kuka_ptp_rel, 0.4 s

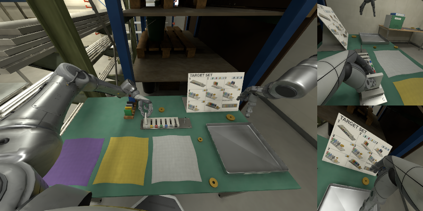R joints 68 86 -62 111 -111 66 -124, 594 -345 253, 0 0 -100, 99 -14 0, 104, tips 9 -10 133, 25 112 135, 7 113 135, -11 113 131. L joints 80 48 -124 64 -1 70 102, 581 181 88, -64 -16 -75, -23 97 -1, 5, tips 17 -40 134, 26 -61 135, 7 -61 135, -11 -47 60. Torso joints 733. Base. Head 10 44. Camera 137 14 635, 70 13 -70, 18 -98 0

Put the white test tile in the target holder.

L: PTP_REL {A1 -0.75, A2 -0.61, A3 0.04, A4 -0.97, A5 0.10, A6 0.11, A7 -0.43}
L: GRIP(0.0)
